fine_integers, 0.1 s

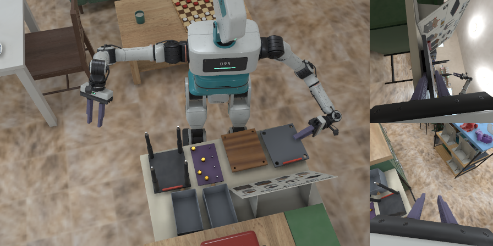R 411 -586 381, 46 -21 -86, -42 -91 0, 40. L 345 368 26, 47 -88 1, 0 0 100, 24. Base. Camera 1310 -186 1819, -52 -1 -85, 4 100 -3
41063,-58612,38135,28612,-6372,7725,4022,34548,36808,2646,15320,3766,3827,2389,0,0,0

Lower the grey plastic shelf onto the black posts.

41057,-58619,38133,28612,-6374,7725,4022,34544,36797,2631,15323,3768,3829,0,0,-3,0
